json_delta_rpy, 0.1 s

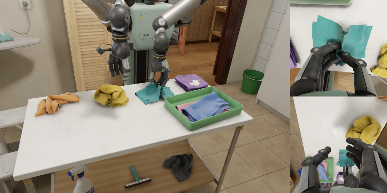R 553 -355 999, -1 0 -100, -98 -18 1, 40, tips 0 -30 145, 23 28 147, 0 28 147, -23 28 147. L 461 -126 864, -1 0 -100, 1 -100 0, 0, tips 0 5 143, 23 -4 144, 0 -12 147, -23 -4 144. Base. Camera 1327 -592 1374, -78 36 -51, 40 92 3

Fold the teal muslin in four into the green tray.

{"right": {"grip": 0.32}, "left": {"position": {"x": 0.1, "y": -0.1, "z": 2.4}}}
